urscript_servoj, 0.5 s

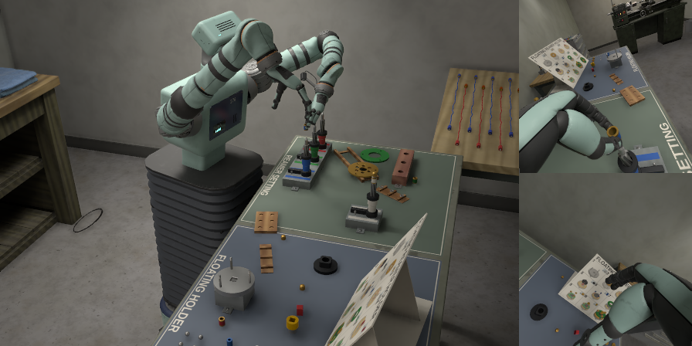R joints 121 63 -59 50 123 -122 56, 579 -332 1366, 0 0 -100, 100 0 0, 81, tips 13 -10 103, 18 89 104, 3 90 105. L joints 104 78 -80 122 141 -53 26, 382 81 1113, -34 -25 -91, -58 81 0, 4, tips 13 -26 104, 13 -49 105, 6 -37 53. Torso joints 246. Base. Camera 1306 -1490 1952, -51 71 -49, 82 57 -3
servoj([2.1043, 1.0997, -1.0228, 0.8781, 2.1516, -2.1363, 0.9827]) # right
rq_move(0) # right
set_thumb([0.013, -0.010, 0.103]) # right
set_index([0.018, 0.089, 0.104]) # right
set_middle([0.003, 0.090, 0.105]) # right
servoj([1.8113, 1.3687, -1.3949, 2.1326, 2.4544, -0.9277, 0.4460]) # left
rq_move(241) # left
set_thumb([0.013, -0.026, 0.104]) # left
set_index([0.013, -0.049, 0.105]) # left
set_middle([0.006, -0.037, 0.053]) # left
set_torso([0.246])
set_base([0.000, 0.000, 0.0000])

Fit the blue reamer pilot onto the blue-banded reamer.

servoj([1.7905, 1.3567, -1.4013, 2.1458, 2.4236, -0.9028, 0.4419]) # left
rq_move(255) # left
set_thumb([0.014, -0.035, 0.102]) # left
set_index([0.014, -0.042, 0.103]) # left
set_middle([0.006, -0.037, 0.054]) # left
set_base([0.000, 0.000, -0.0002])
